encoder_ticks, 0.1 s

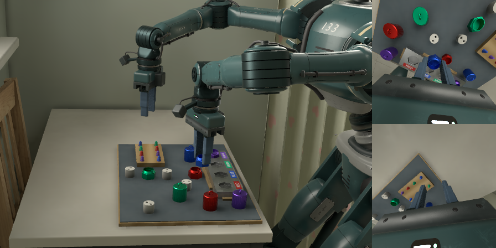R joints 91 42 -99 87 -88 82 -110, 518 -226 119, -1 0 -100, -43 -90 0, 40. L joints 93 23 -107 106 -92 74 -76, 400 48 88, 0 0 -100, 35 -94 0, 31. Torso joints 354. Base. Camera 625 1305 622, -13 -93 -33, -99 12 5
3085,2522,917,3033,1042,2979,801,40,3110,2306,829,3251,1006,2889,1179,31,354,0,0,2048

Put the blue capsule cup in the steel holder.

3085,2522,917,3033,1042,2979,801,40,3089,2290,815,3318,963,2875,1345,22,354,0,0,2048
